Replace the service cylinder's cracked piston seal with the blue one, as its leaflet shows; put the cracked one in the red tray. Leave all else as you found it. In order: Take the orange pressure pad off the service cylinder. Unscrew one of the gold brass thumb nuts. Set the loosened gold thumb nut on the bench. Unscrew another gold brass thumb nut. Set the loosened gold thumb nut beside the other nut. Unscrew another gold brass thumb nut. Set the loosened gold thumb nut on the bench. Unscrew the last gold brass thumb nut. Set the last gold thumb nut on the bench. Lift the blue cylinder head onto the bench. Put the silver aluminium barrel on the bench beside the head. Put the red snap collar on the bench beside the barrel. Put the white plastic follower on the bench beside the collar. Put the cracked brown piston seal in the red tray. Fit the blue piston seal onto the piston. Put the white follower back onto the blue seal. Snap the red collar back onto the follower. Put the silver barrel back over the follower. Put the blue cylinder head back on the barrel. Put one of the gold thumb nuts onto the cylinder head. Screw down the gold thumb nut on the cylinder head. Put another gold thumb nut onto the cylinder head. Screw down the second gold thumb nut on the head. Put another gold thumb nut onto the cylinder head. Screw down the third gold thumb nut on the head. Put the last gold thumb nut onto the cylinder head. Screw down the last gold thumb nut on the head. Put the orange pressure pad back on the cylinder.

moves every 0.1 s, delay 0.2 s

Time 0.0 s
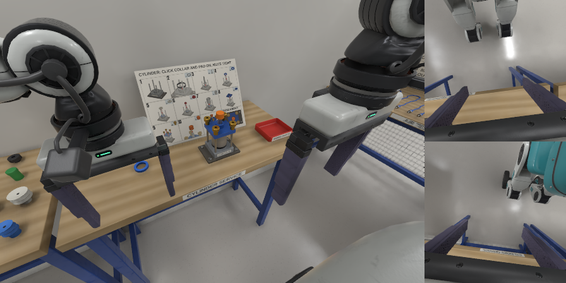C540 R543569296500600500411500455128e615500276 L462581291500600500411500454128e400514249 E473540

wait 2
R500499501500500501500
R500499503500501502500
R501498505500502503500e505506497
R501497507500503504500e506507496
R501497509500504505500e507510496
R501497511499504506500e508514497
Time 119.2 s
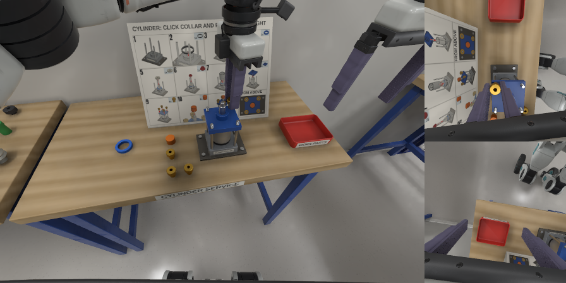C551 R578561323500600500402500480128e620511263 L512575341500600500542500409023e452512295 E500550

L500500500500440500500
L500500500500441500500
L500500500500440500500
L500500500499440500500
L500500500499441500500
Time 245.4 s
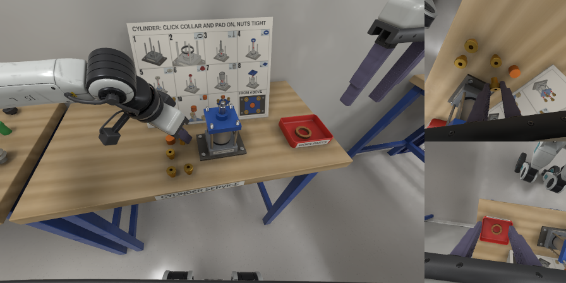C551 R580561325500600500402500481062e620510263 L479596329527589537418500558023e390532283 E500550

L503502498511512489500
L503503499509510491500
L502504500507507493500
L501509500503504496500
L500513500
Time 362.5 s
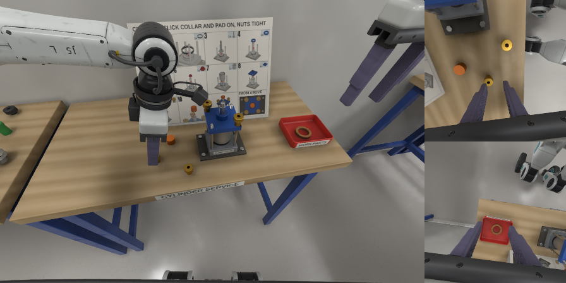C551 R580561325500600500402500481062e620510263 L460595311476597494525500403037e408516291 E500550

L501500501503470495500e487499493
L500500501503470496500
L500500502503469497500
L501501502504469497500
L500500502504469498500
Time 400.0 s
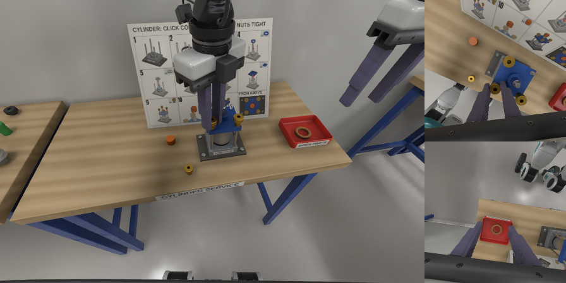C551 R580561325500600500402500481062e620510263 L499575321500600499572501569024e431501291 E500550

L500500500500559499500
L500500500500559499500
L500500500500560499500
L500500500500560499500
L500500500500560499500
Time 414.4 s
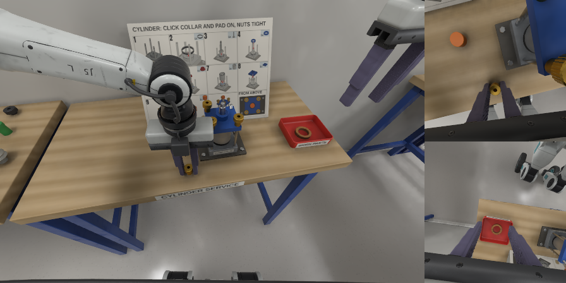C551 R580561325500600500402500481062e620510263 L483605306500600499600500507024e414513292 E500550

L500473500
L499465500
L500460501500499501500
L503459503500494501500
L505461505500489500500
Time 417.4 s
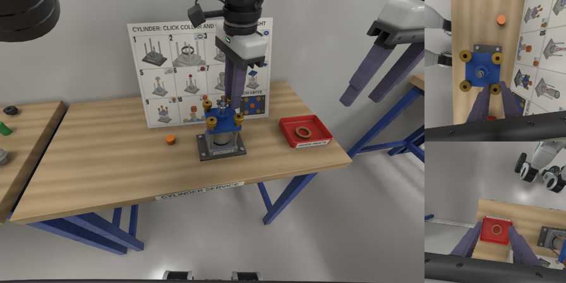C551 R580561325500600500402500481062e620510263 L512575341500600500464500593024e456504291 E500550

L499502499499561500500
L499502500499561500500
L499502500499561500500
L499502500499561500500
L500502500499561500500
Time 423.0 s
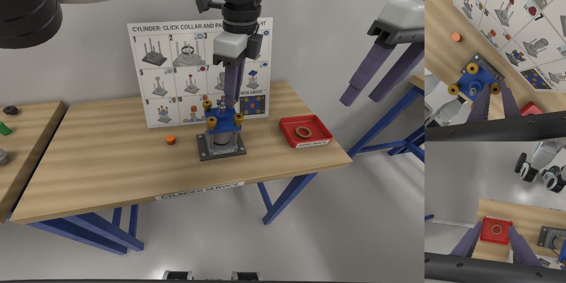C551 R580561325500600500402500481062e620510263 L512575341500600500547500588023e454506292 E500550

L499500500500525500500
L499500500500547500500
L500500500500558500500
L500500500500560500500
L500500500500559500500
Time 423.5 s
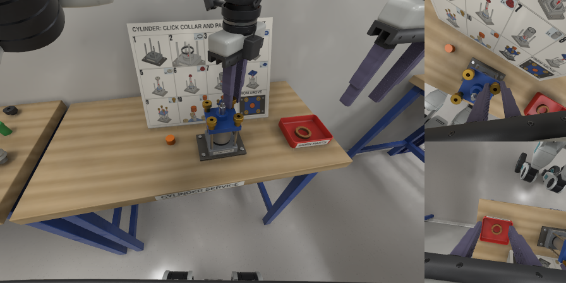C551 R580561325500600500402500481062e620510263 L512575341500600500575500566023e453507293 E500550

L500500500500559500500
L500500500500560500500
L500500500500560500500
L500500500500559500500
L500500500500559500500e500502501
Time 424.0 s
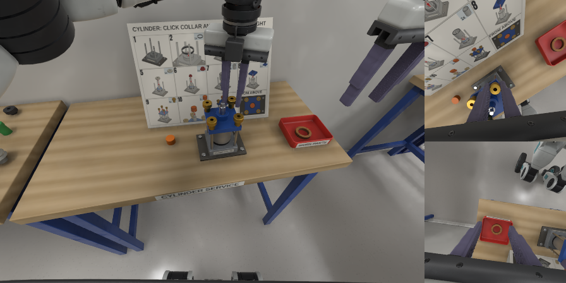C551 R580561325500600500402500481062e620510263 L512575341500600500592500461023e452511295 E500550

L500500500500560500500
L500500500500560500500
L500500500500560500500
L500500499500560500500
L500500499500559500500
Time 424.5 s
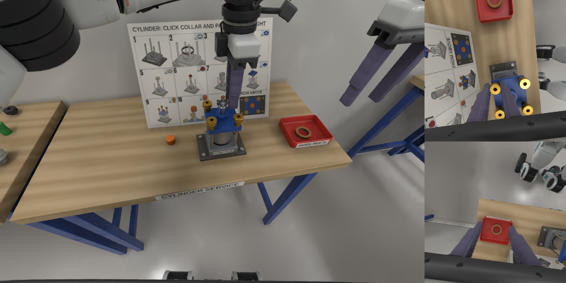C551 R580561325500600500402500481062e620510263 L512575341500600500505500400023e452513295 E500550

L500500499500559500500
L500500499500560500500
L500500499500560500500
L500500499500560500500
L500500499500560500500
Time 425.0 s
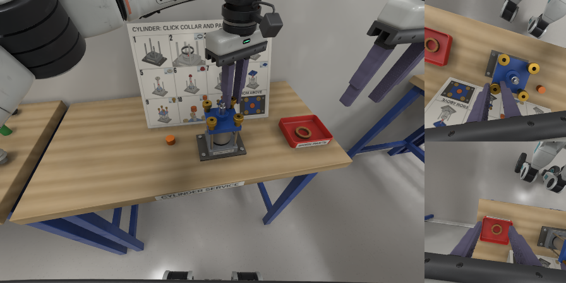C551 R580561325500600500402500481062e620510263 L512575341500600500412500452023e451516296 E500550

L500500499499560500500
L500500499499555500510
L500500499500535500500
hold
hold
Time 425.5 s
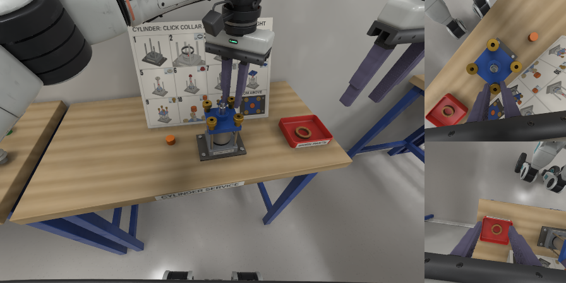C551 R580561325500600500402500481062e620510263 L512575341500600500417500556023e452518297 E500550

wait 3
L500500500500500500500
hold
hold
L500500501500475500500
L500500501500450500500e500494498
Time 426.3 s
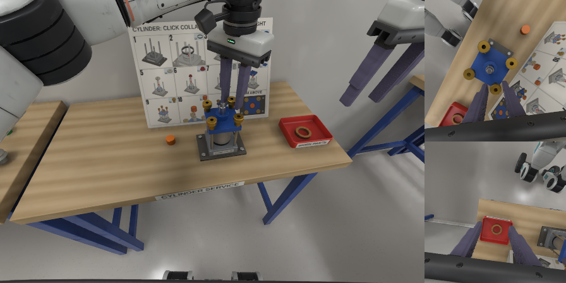C551 R580561325500600500402500481062e620510263 L512575340500600500424500565033e451518297 E500550

L500499500500441500500
L500499500500441500500
L500500500500440500500
L500500500500440500500
L500500500500441500500
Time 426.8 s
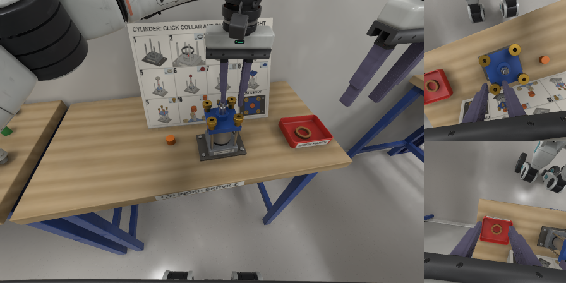C551 R580561325500600500402500481062e620510263 L512575341500600500400500490033e452516296 E500550

L500500500500441500500
L500500500500440500500
L500500500500440500500
L500500500500440500500
L500500500500441500500e500494498
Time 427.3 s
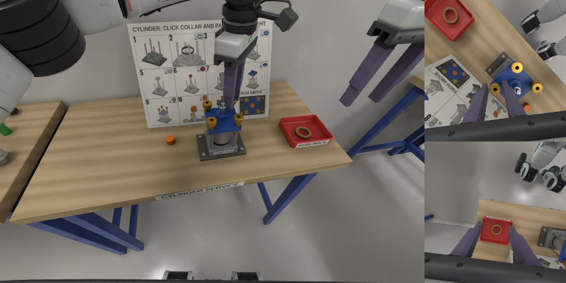C551 R580561325500600500402500481062e620510263 L512575341500600500466500406033e452514296 E500550

L500500500501441500500
L500500500501440500500
L500500500500440500500
L500500500500441500500
L500500500500441500500
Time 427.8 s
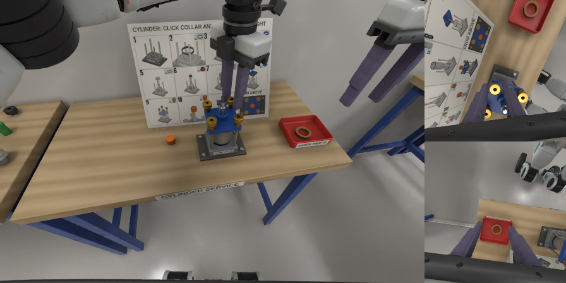C551 R580561325500600500402500481062e620510263 L512575341500600500570500429033e452512295 E500550

L500500500500440500500e502492496
L500500500500440500500
L500500500500441500500
L500500500500441500500
L500500500500444501467
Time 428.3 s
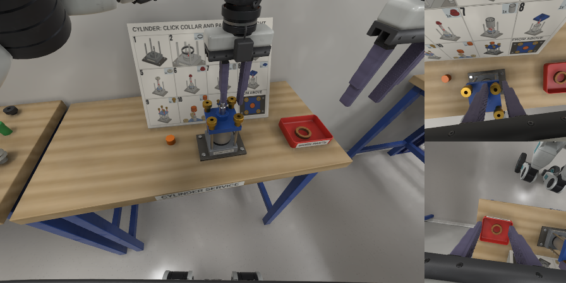C551 R580561325500600500402500481062e620510263 L512575341500600500595500532033e453508293 E500550

L500500499500465501500
L500500500500488500500
hold
L500500500500504500500
L500500500500525500500
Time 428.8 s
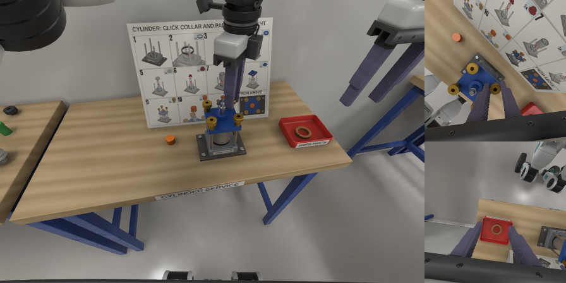C551 R580561325500600500402500481062e620510263 L512575341500600500547500588024e454506292 E500550

L500500500500548500500
L500500500500558500500
L500500500500559500500
L500500500500559500500
L500500500499560500500
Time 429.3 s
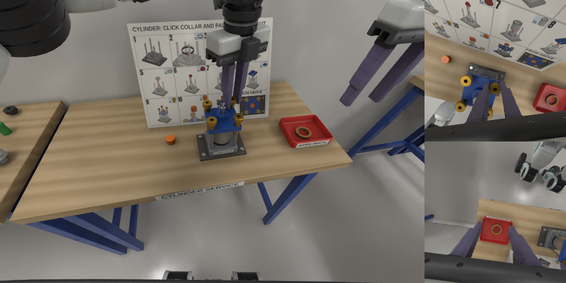C551 R580561325500600500402500481062e620510263 L512575341499600500588500547024e454508293 E500550

L500500500499560500500
L500500500499559500500
L500500500500559500500
L500500500500560499500e499501502
L500500500499560500500
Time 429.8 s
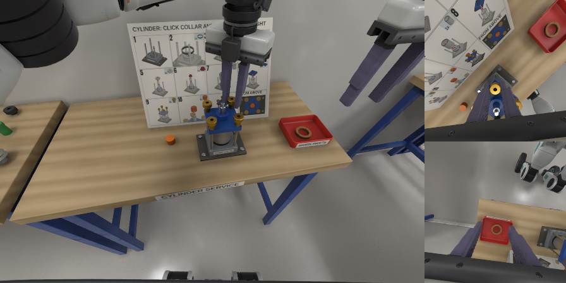C551 R580561325500600500402500481062e620510263 L512575341499600500581500442024e453512295 E500550

L500500500500560500500
L500500500499559500500
L500500500499559500500
L500500500499560500500
L500500500499560500500
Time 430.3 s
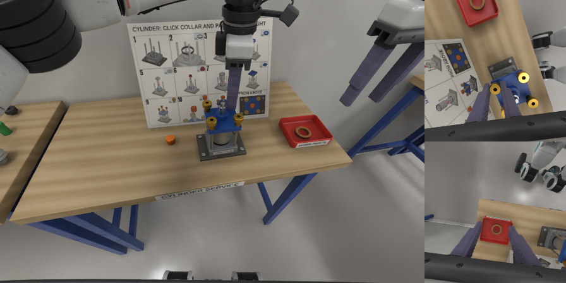C551 R580561325500600500402500481062e620510263 L512575341499600500483500401024e452514296 E500550

L500500500499560500500
L500500500499559500500
L500500500499559500500
L500500500500560500500
L500500500500560500500
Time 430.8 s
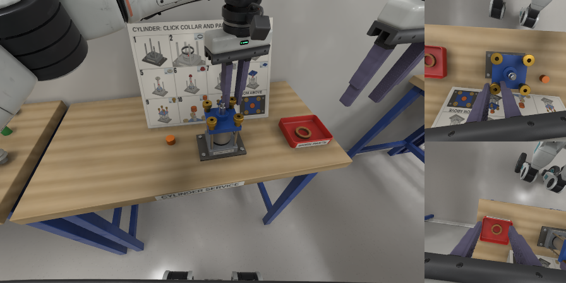C551 R580561325500600500402500481062e620510263 L512575341500600500404500473024e452516296 E500550

L500500500500556500510
L500500500500535500509
hold
L500500500500502500500
hold
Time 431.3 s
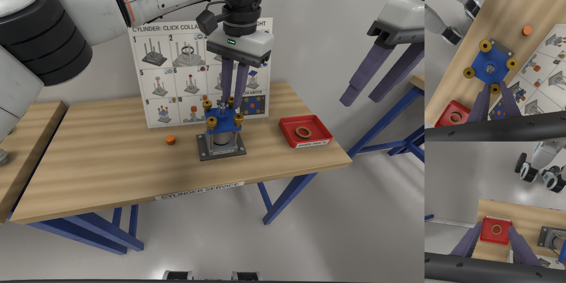C551 R580561325500600500402500481062e620510263 L512575341500600500423500564024e452518297 E500550

hold
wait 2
L500499500500475500500
L500499500500450500500
L500500500500441500500e499494498
L500500499500440500500
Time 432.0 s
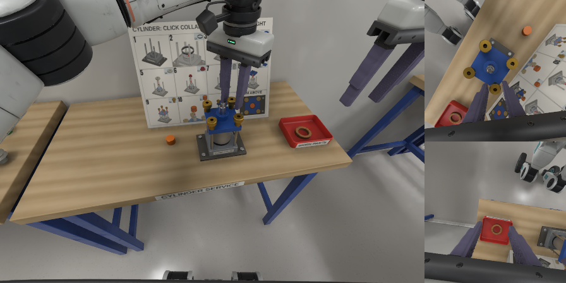C551 R580561325500600500402500481062e620510263 L512575341500600500416500554033e452518297 E500550

L500500500500440500500
L500500500500440500500
L500500500500440500500
L500500500500441500500
L500500500500441500500
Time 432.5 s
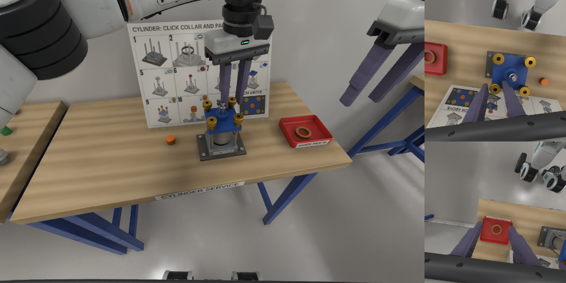C551 R580561325500600500402500481062e620510263 L512575341500600500415500447033e452516296 E500550

L500500500500440500500
L500500500500440500500
L500500500501441500500e500492498
L500500500501441500500
L500500500500440500500
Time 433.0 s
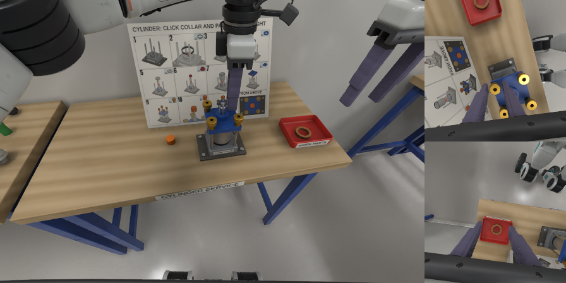C551 R580561325500600500402500481062e620510263 L512575341499600499511500401033e452514296 E500550

L500500500500440500500
L500499500500441500500
L500500500500441500500
L500500500500440500500
L500500500500440500500
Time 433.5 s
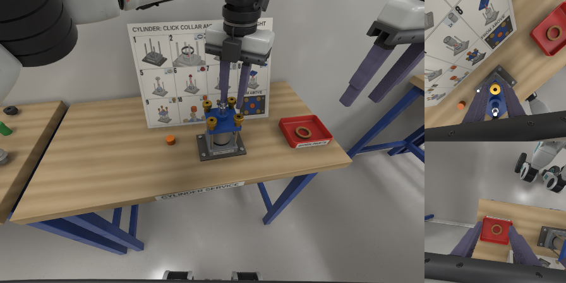C551 R580561325500600500402500481062e620510263 L512575341500600500594500466033e453511295 E500550

L500500500500441500500
L500500500500441501500e504492495
L500500500500444501467
L500499500500465500500
L500500500500488500500
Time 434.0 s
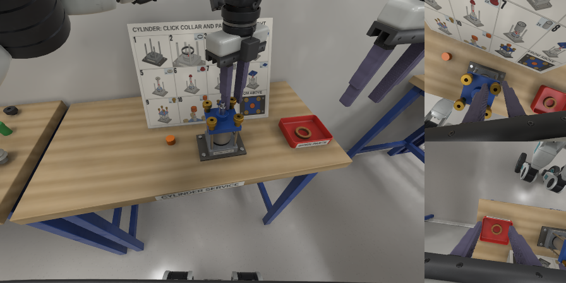C551 R580561325500600500402500481062e620510263 L512575341500600500572500570033e454508293 E500550

hold
L499500500500504500500
L499500500500525500500
L499500500500547500500
L500500500500558500500
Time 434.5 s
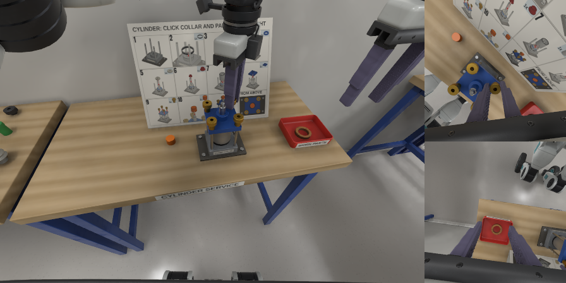C551 R580561325500600500402500481062e620510263 L512575341500600500548500587024e454507293 E500550

L500500500500560500500
L500500500500560500500
L500500500500559500500
L500500500500559500500
L500500500500560500500
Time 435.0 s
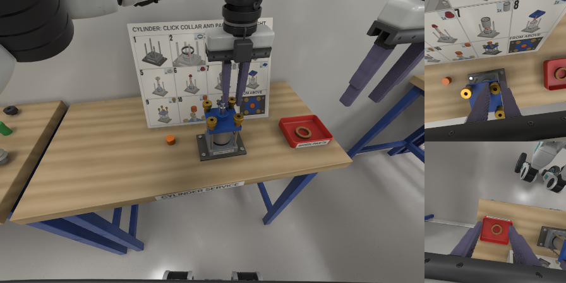C551 R580561325500600500402500481062e620510263 L512575341500600500600500505024e453510294 E500550

L500500500500560500500
L500500500499559500500
L500500500499559500500
L500500500500560500500e500502501
L500500500499560499500
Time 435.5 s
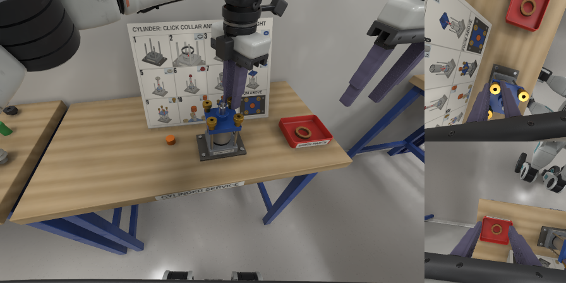C551 R580561325500600500402500481062e620510263 L512575341499600500548500412024e452513295 E500550

L500500500499560500500
L500500500500560500500
L500500500500559500500
L500500500499559500500
L500500500499560500500
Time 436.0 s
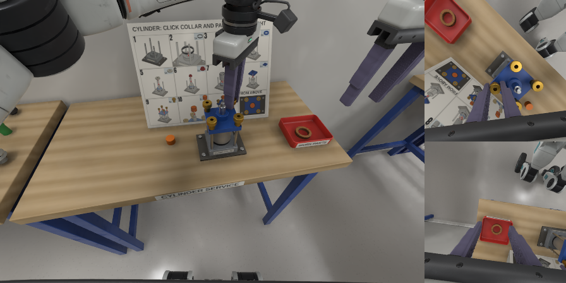C551 R580561325500600500402500481062e620510263 L512575341500600500442500419024e452515296 E500550

L500500499500560500500
L500500499500560500500
L500500499500560500500
L500500499500555500510
L500500500500534500500
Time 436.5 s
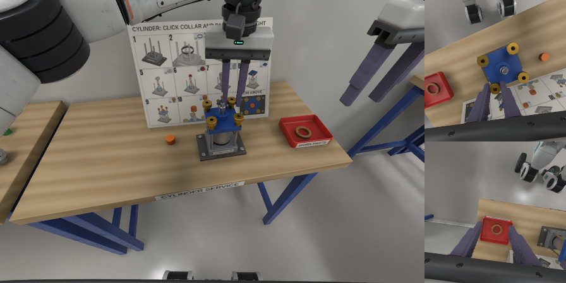C551 R580561325500600500402500481062e620510263 L512575341500600500400500506024e451517297 E500550

L500500500500513500500
hold
hold
hold
hold
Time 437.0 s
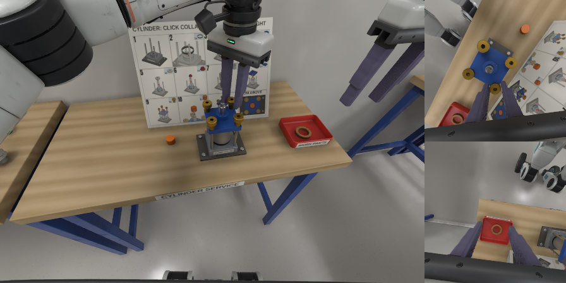C551 R580561325500600500402500481062e620510263 L512575341500600500424500565034e452518297 E500550

hold
L500500500500475500500
L500500500500450500500e501494499
L500500500500441500500
L500500499500440500500
L500500499500440500500
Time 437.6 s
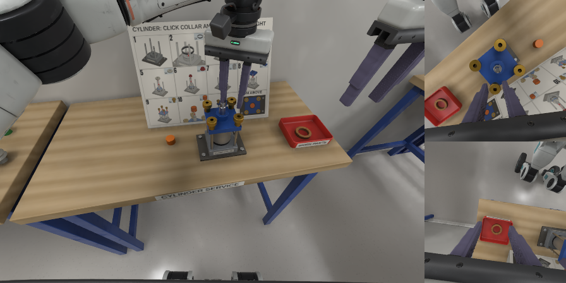C551 R580561325500600500402500481062e620510263 L512575341500600500403500523034e452517297 E500550

L500500500500440500500
L500500500500441500500
L500500500500441500500
L500500500500440500500
L500500500500440500500
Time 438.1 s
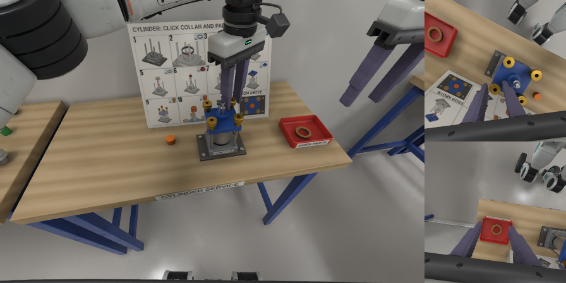C551 R580561325500600500402500481062e620510263 L512575341499600500437499422034e452516296 E500550

L500500500500441500500
L500500500501441500500e500492498
L500500500501440500500
L500500500500440500500
L500500501500440500500
